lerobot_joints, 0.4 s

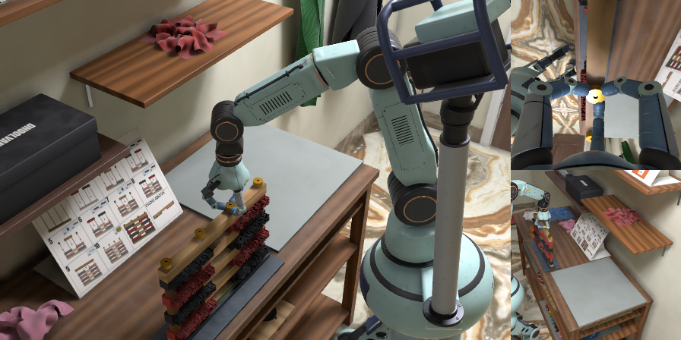R joints -8 7 108 -1 58 61, 413 57 282, 0 1 -100, 60 -80 -1, 17, tips 0 -17 131, 15 8 131, -10 12 131. Torso joints 285. Base. Camera 191 1180 1289, 11 -78 -61, -99 -14 -1
{"j1.pos": -7.8, "j2.pos": 6.6, "j3.pos": 108.4, "j4.pos": -0.6, "j5.pos": 57.5, "j6.pos": 61.4, "grip.pos": 12, "thumb_x.pos": 0.0, "thumb_y.pos": -17.5, "thumb_z.pos": 131.0, "index_x.pos": 15.2, "index_y.pos": 7.7, "index_z.pos": 130.6, "middle_x.pos": -10.4, "middle_y.pos": 11.7, "middle_z.pos": 130.6, "t1.pos": 284.7, "forward.pos": 0.0, "left.pos": 0.0, "turn_left.pos": 0.0}

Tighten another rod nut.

{"j1.pos": -7.9, "j2.pos": 6.5, "j3.pos": 108.4, "j4.pos": -0.9, "j5.pos": 57.7, "j6.pos": 65.4, "grip.pos": 2, "thumb_x.pos": 0.0, "thumb_y.pos": -3.1, "thumb_z.pos": 121.2, "index_x.pos": -6.9, "index_y.pos": 0.2, "index_z.pos": 114.1, "middle_x.pos": 3.9, "middle_y.pos": -7.8, "middle_z.pos": 113.6, "t1.pos": 284.8, "forward.pos": -0.1, "left.pos": -0.1, "turn_left.pos": 0.0}
